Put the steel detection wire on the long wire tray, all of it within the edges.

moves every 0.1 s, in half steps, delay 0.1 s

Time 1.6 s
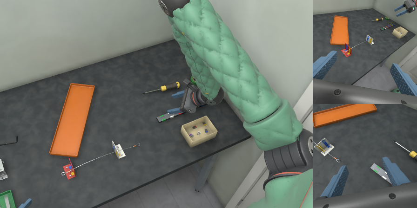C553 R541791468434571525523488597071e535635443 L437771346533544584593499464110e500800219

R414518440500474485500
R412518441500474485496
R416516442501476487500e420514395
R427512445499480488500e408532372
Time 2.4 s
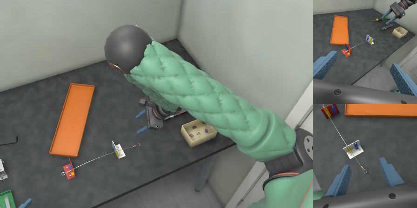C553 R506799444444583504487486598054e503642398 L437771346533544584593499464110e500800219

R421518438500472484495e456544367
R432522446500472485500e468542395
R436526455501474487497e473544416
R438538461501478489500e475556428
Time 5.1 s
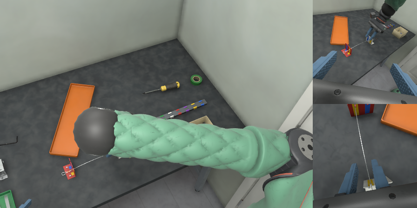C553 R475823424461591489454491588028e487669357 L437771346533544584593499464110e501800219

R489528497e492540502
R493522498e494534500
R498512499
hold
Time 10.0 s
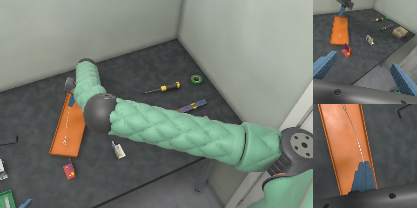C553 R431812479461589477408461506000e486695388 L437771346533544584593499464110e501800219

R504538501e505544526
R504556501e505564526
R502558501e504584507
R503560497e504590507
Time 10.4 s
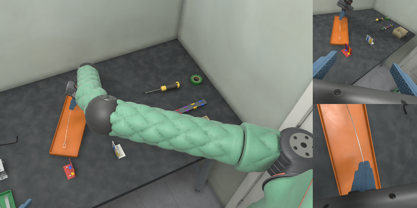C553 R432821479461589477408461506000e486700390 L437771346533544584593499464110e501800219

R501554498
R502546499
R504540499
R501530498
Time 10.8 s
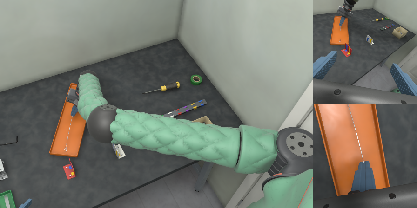C553 R432832479461589477408461506000e487713390 L437771346533544584593499464110e501800219

R501524498
R501514498
R504502499
hold
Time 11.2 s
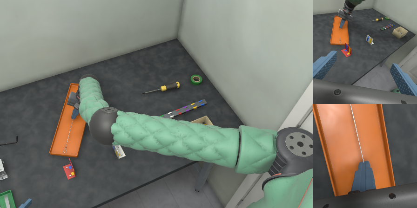C553 R431837479461589477408461506000e488717391 L437771346533544584593499464110e501800219

hold
hold
hold
R502496499500500500513
hold
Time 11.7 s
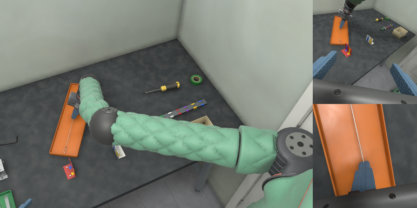C553 R432837479461589477408461506000e488717391 L437771346533544584593499464110e501800219

hold
hold
R504488499500500500504
R506474500
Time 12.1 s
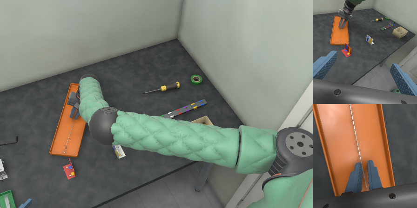C553 R432837479461589477408461506017e488717391 L437771346533544584593499464110e501800219

R509452502500500500519e499484504
R512430505e497468505
R514412507500500500536e496458501
R517404508e497458495
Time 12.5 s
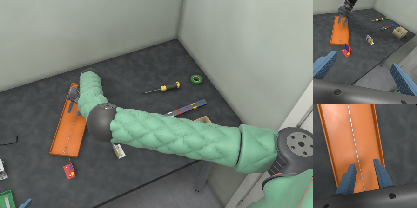C553 R433827480461589477408461506046e487711390 L437771346533544584593499464110e501800219

R516406506500500500540e497460497
R514412507500500500527e499462498
R512430505500500500517e501474502
R509448504e501484504
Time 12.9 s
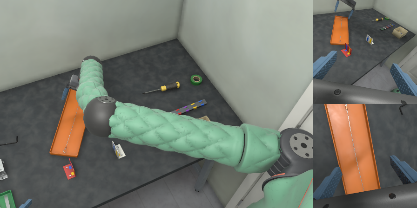C553 R436808482460589477408461506109e486698387 L437771346533544584593499464110e500800219

R509474502
R502484499
hold
hold
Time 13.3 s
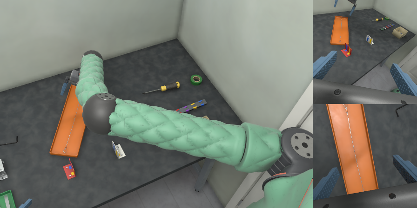C553 R437804482461589477408461506110e486694386 L437771346533544584593499464110e501800219

hold
hold
hold
hold
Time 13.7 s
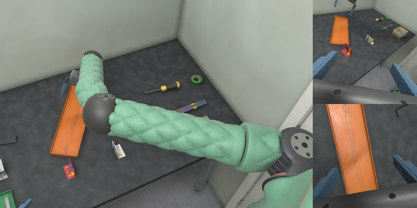C553 R437804482461589477408461506110e486694386 L437771346533544584593499464110e501800219

hold
hold
hold
hold
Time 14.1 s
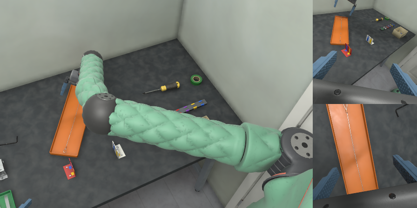C553 R437804482460589477408461506110e486694386 L437771346533544584593499464110e501800219

done
